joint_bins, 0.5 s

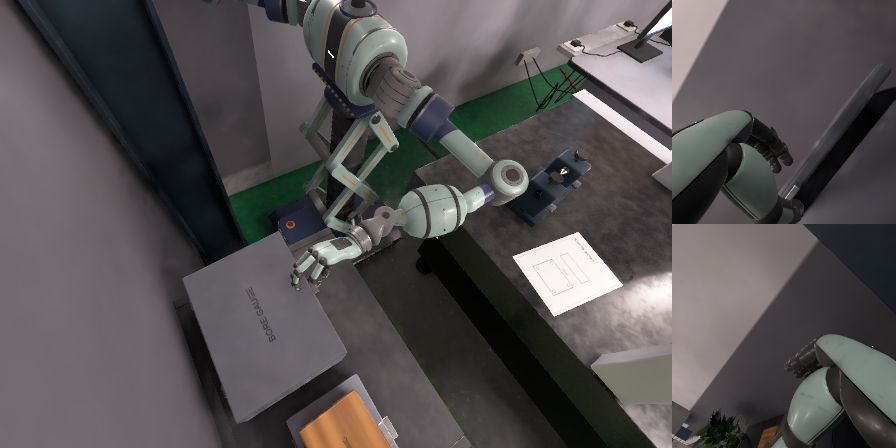R joints 87 45 -18 136 88 -70 129, 322 -66 512, -8 99 -7, 100 8 -3, 96, tips 15 -12 123, 21 106 124, 4 106 125, -13 107 122. L joints 114 114 -123 127 -7 -24 66, 479 522 121, 70 30 -65, -71 17 -69, 38, tips 15 -20 124, 24 -73 126, 6 -73 125, -10 -40 66. Torso joints 419. Camera 585 726 782, -31 -40 -86, -86 51 8

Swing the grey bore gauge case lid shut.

128 128 128 128 128 128 128 255 128 128 128 128 128 128 128 128 128 128 128 128 135 130 117 126 116 130 134 95 128 128 128 128 128 128 128 128 128 128 128 128 128
